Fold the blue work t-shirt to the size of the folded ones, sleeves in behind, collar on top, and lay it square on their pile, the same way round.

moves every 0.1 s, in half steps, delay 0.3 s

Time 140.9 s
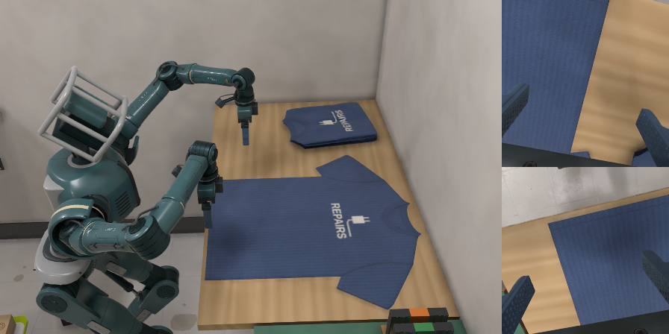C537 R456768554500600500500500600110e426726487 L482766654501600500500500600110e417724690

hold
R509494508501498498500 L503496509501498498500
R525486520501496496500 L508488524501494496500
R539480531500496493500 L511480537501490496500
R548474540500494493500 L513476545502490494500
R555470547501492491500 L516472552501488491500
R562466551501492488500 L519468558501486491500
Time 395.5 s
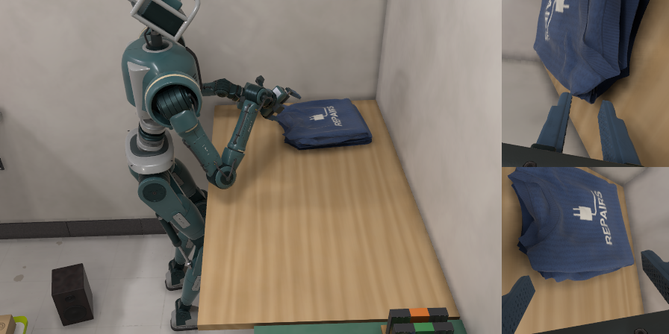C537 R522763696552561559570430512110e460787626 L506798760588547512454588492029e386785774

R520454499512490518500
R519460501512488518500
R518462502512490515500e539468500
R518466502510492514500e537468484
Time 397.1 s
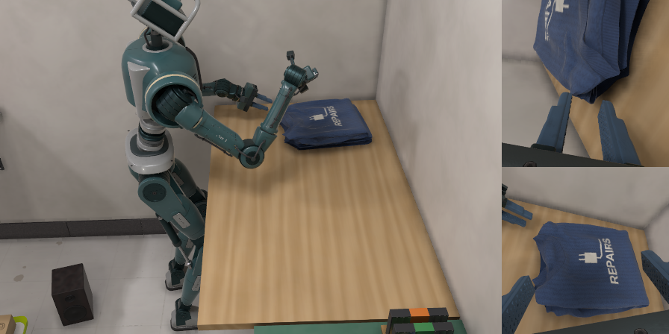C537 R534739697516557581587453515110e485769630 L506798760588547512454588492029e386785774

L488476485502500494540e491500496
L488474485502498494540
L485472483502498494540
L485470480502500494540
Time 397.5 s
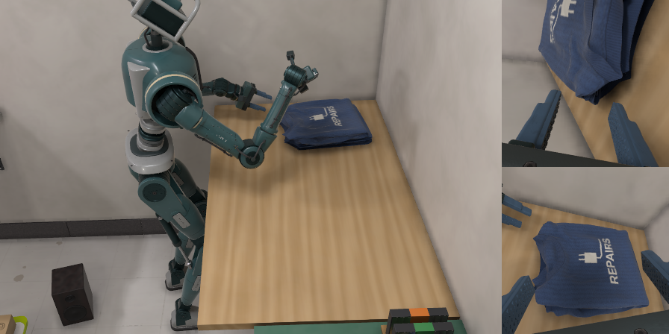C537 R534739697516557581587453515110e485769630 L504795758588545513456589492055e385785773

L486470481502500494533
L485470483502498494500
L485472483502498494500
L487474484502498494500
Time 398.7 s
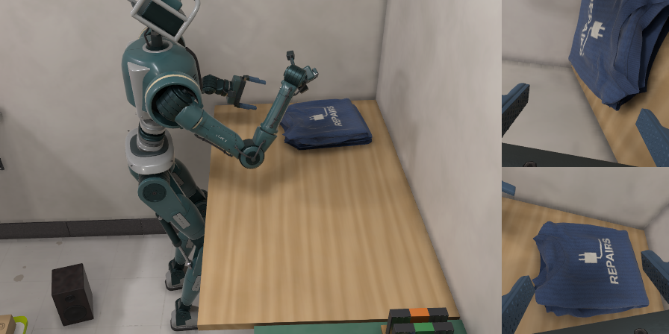C537 R534739697516557581587453515110e485769630 L496779749592534516466594494110e379788764

hold
hold
hold
hold
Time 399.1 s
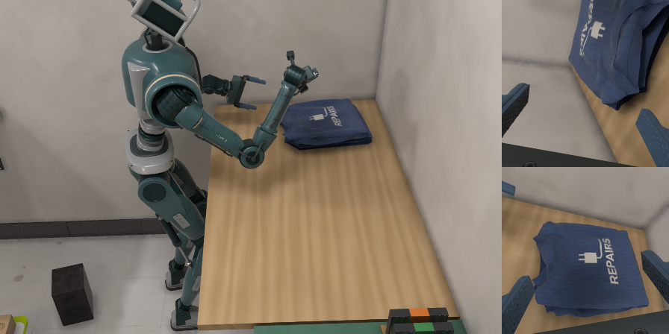C537 R534739697516557581587453515110e485769630 L496779749593534516466594494110e379787764

hold
hold
hold
hold
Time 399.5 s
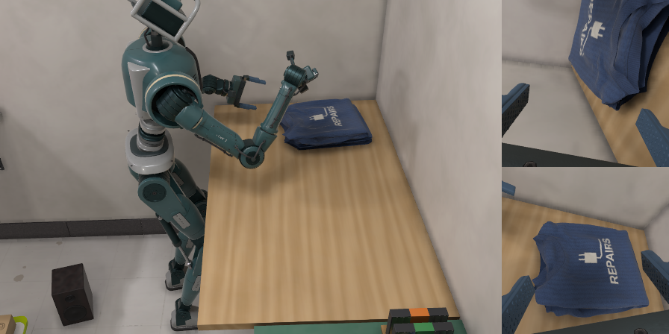C537 R534739697516557581587453515110e485769630 L496780749593534516466594494110e379787764

done
